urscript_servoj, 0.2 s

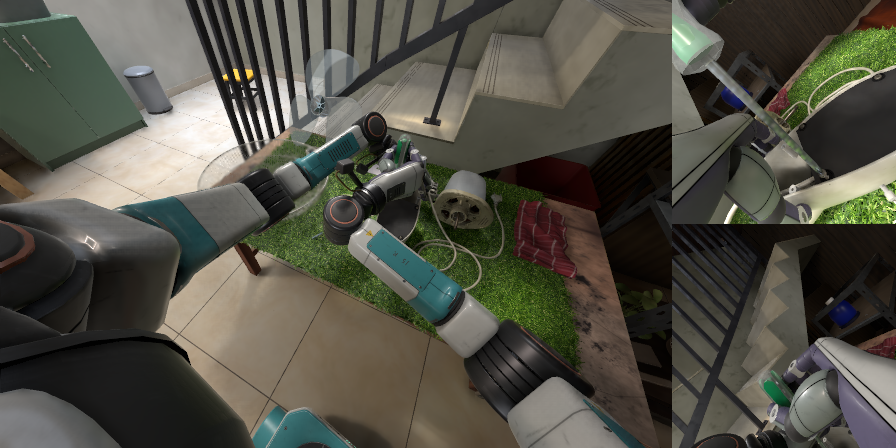R joints 58 -5 -77 87 -55 -94 163, 614 155 274, 92 39 2, 38 -91 16, 14, tips 15 32 121, 21 62 123, 5 60 122, -12 60 119, -27 59 108. L joints 62 24 -33 61 81 -72 -75, 697 130 94, 20 -15 -97, -13 97 -18, 71, tips 15 -6 122, 20 -96 121, 3 -88 123, -13 -86 120, -28 -88 105. Torso joints 185. Camera 174 42 544, 53 35 -77, 55 -84 0
servoj([1.0130, -0.0900, -1.3422, 1.5123, -0.9574, -1.6424, 2.8379]) # right
rq_move(216) # right
set_thumb([0.015, 0.032, 0.121]) # right
set_index([0.021, 0.062, 0.123]) # right
set_middle([0.005, 0.060, 0.122]) # right
set_ring([-0.012, 0.060, 0.119]) # right
set_little([-0.027, 0.059, 0.108]) # right
servoj([1.0842, 0.4207, -0.5758, 1.0629, 1.4221, -1.2514, -1.3168]) # left
rq_move(60) # left
set_thumb([0.015, -0.006, 0.122]) # left
set_index([0.020, -0.096, 0.121]) # left
set_middle([0.003, -0.088, 0.123]) # left
set_ring([-0.013, -0.086, 0.120]) # left
set_little([-0.028, -0.088, 0.105]) # left
set_torso([0.185])

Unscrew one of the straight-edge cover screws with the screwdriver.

servoj([1.0355, -0.0375, -1.3706, 1.5517, -0.9098, -1.5915, 2.8572]) # right
rq_move(255) # right
set_thumb([0.014, 0.057, 0.111]) # right
set_index([0.021, 0.045, 0.117]) # right
set_middle([0.005, 0.057, 0.121]) # right
set_ring([-0.012, 0.056, 0.118]) # right
servoj([1.0846, 0.4200, -0.5752, 1.0615, 1.4212, -1.2496, -1.3154]) # left
rq_move(101) # left
set_thumb([0.017, -0.021, 0.122]) # left
set_index([0.020, -0.091, 0.122]) # left
set_middle([0.004, -0.081, 0.123]) # left
set_ring([-0.013, -0.085, 0.120]) # left
set_torso([0.184])
